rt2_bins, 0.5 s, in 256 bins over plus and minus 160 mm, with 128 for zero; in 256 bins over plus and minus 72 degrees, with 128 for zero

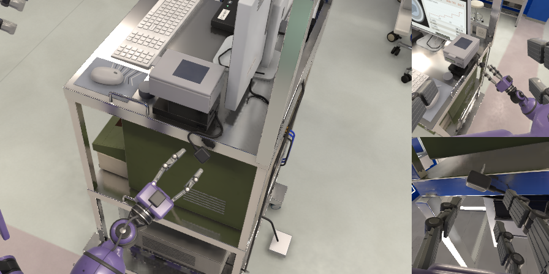R 628 -192 17, 94 25 23, -33 86 40, 60. L 377 85 450, 74 -50 -46, -41 -87 28, 128. Camera 179 -829 1079, 40 50 -77, 83 -56 6

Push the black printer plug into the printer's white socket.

0 135 131 118 138 134 128 136 128 128 128 128 128 128 0
